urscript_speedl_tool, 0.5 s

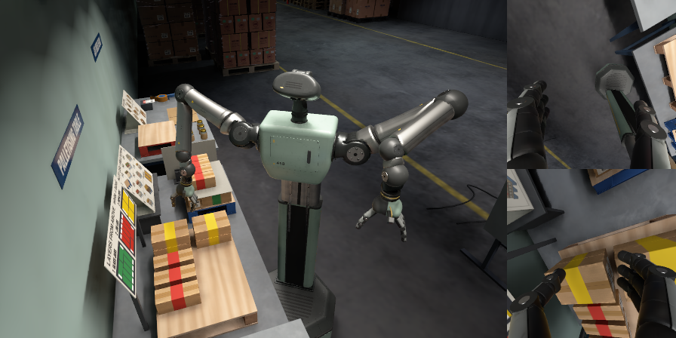R -406 1080 1310, -24 97 0, 97 24 3, 79, tips 0 -49 145, 23 47 147, 0 47 146, -23 47 146. L 423 813 828, 0 100 0, -96 0 30, 126, tips 0 76 145, 23 -74 147, 0 -74 147, -23 -74 147. Base. Camera 1364, -2 55 84, 100 3 0

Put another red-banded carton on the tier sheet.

speedl(in_tool([-0.266, -0.012, 0.030, -0.13, -0.23, -1.10]), a=5) # right
rq_move(95) # right
set_thumb([0.000, 0.000, 0.000]) # right
set_index([0.000, 0.000, 0.000]) # right
set_middle([0.000, 0.000, 0.000]) # right
set_ring([0.000, 0.000, 0.000]) # right
speedl(in_tool([0.001, 0.000, 0.000, 0.00, 0.00, 0.00]), a=5) # left
rq_move(0) # left
set_thumb([0.000, 0.000, 0.000]) # left
set_index([0.000, 0.000, 0.000]) # left
set_middle([0.000, 0.000, 0.000]) # left
set_ring([0.000, 0.000, 0.000]) # left
set_base([0.000, 0.000, 0.000])
